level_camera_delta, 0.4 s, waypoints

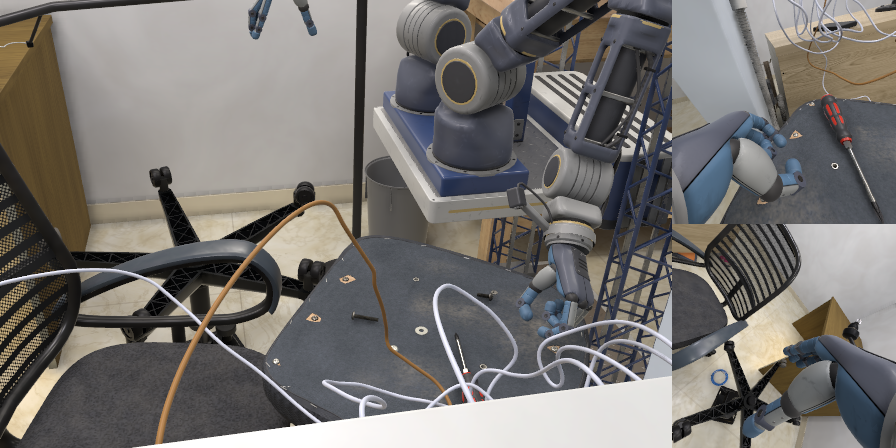R -89 337 1220, 0 100 0, -98 0 -18, 81, tips 13 -10 103, 18 89 104, 3 90 105, -11 90 102. L 255 573 700, -56 80 -22, -37 0 93, 11, tips 14 -23 90, 15 -56 91, 6 -37 62, -8 -34 55. Camera 1289, 0 51 86, 100 -1 0

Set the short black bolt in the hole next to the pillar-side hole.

R500500500500500500500 L515507549499542500501t500500501i500500501m500500500r500500499
